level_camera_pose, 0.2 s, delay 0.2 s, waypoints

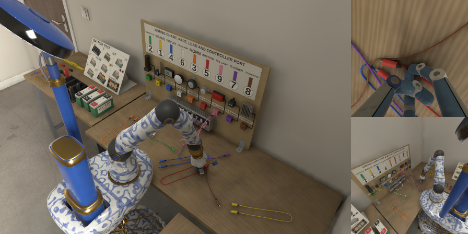R 152 1221 955, 22 97 14, -82 26 -51, 12, tips 0 28 101, 6 3 145, -6 3 145. Base. Camera 1236, 0 66 75, 100 -1 0
R538805489522597514418526449012t500500500i500500500m500500500 B500500500

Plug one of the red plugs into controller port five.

R539805488522596514418527450009t500500501i496500499m507502498
